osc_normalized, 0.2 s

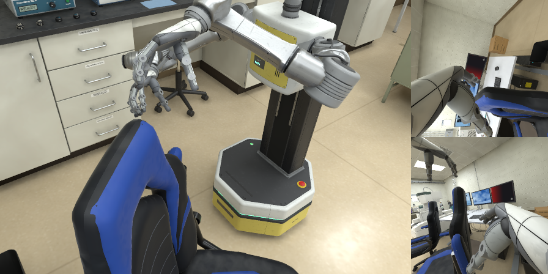R 668 35 934, 5 84 -55, 91 19 37, 104, tips 9 -10 133, 25 112 135, 7 113 135, -11 113 131. L 754 259 1163, 36 55 -75, -91 38 -16, 104, tips 9 10 133, 25 -112 135, 6 -113 135, -11 -113 131. Camera 1085 823 1552, -48 -60 -64, -80 59 4

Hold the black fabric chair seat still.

[0.010, 0.063, -0.065, -0.088, -0.036, 0.002, -1.00, 0.000, 0.000, 0.000, 0.000, 0.000, 0.000, 0.000, 0.000, 0.000, 0.000, 0.000, 0.000, 0.113, -0.064, -0.042, 0.201, 0.132, -0.213, -1.00, 0.000, 0.000, 0.000, 0.000, 0.000, 0.000, 0.000, 0.000, 0.000, 0.000, 0.000, 0.000]
